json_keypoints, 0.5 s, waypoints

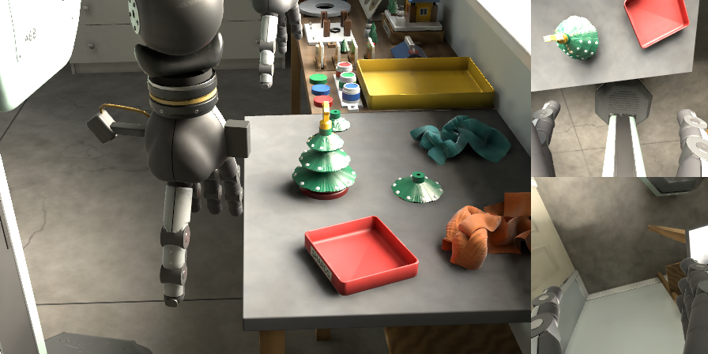R 492 -437 1056, 0 0 -100, 0 100 0, 126, tips 0 -75 145, 23 74 147, 0 74 147, -23 74 147. L 481 70 1050, 0 0 -100, 0 -100 0, 126, tips 0 76 145, 23 -102 130, 0 -74 147, -23 -102 130. Camera 675 -987 1461, -17 85 -50, 98 19 -2
{"right": {"points": [492.5, -437.4, 1176.0, 492.3, -510.3, 1055.9, 492.3, -364.2, 1056.0], "thumb": [0.0, -75.3, 145.1], "index": [23.0, 73.6, 146.7], "middle": [0.0, 73.6, 146.7], "ring": [-23.0, 73.6, 146.7]}, "left": {"points": [481.1, 70.0, 1170.1, 480.9, -2.8, 1049.9, 480.7, 143.3, 1050.2], "thumb": [0.0, 75.5, 145.0], "index": [23.0, -101.6, 130.2], "middle": [0.0, -74.0, 146.6], "ring": [-23.0, -101.6, 130.2]}}

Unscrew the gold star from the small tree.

{"right": {"points": [492.3, -438.6, 1175.6, 492.1, -511.4, 1055.4, 492.0, -365.3, 1055.7]}, "left": {"points": [500.2, 111.7, 1154.3, 531.4, 50.3, 1034.8, 469.6, 171.5, 1033.8], "thumb": [0.0, 67.1, 145.1], "index": [23.0, -103.0, 129.2], "middle": [0.0, -64.4, 146.7], "ring": [-23.0, -103.1, 129.2]}}
